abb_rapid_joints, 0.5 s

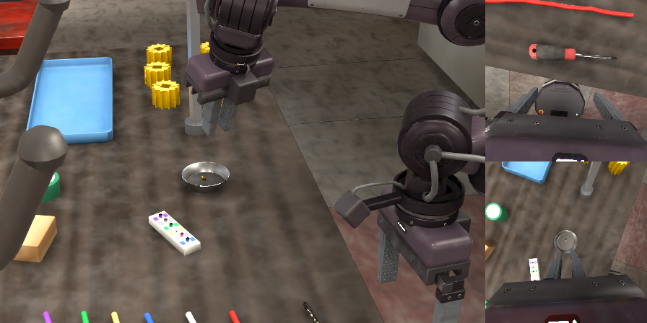R joints 28 21 10 69 -81 -92 136, 549 -422 118, 10 -31 -94, -95 -30 0, 16. L joints 11 -7 -35 87 3 -100 33, 441 -29 78, 0 0 -100, 0 -100 0, 110. Torso joints 770. Camera 816 561 644, -26 -83 -50, -96 29 1
T_ROB_R: MoveAbsJ [28.4,21.1,9.8,69.3,-81.1,-92.3,135.8], vmax, fine, tool0;
T_ROB_R: g_MoveTo 16.4;
T_ROB_L: MoveAbsJ [11.3,-7.2,-34.6,87.0,2.7,-100.3,32.6], vmax, fine, tool0;
T_ROB_L: g_MoveTo 110.0;
Set_torso [769.6];

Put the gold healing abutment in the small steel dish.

Stop;
